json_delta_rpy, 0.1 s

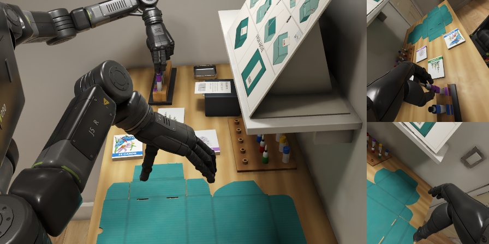R 408 -199 261, 0 0 -100, 100 0 0, 96, tips 15 -12 123, 21 106 124, 4 106 125, -13 107 122, -28 104 102. L 398 521 129, 0 0 -100, -26 97 0, 14, tips 15 -32 124, 24 -61 125, 6 -61 125, -10 -43 56, -22 -42 51. Base. Camera 384 -882 807, 5 84 -54, 99 -9 -5

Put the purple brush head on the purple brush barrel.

{"right": {"position": {"x": -0.3, "y": 0.1, "z": 0.1}}, "left": {"position": {"x": -0.6, "y": -0.5, "z": 0.1}, "rotation": {"roll": 0.0, "pitch": 0.0, "yaw": 8.9}, "grip": 0.25, "ring": {"ring_x": 0.0, "ring_y": 0.0, "ring_z": 2.0}, "little": {"little_x": 1.0, "little_y": 1.0, "little_z": 3.0}}}
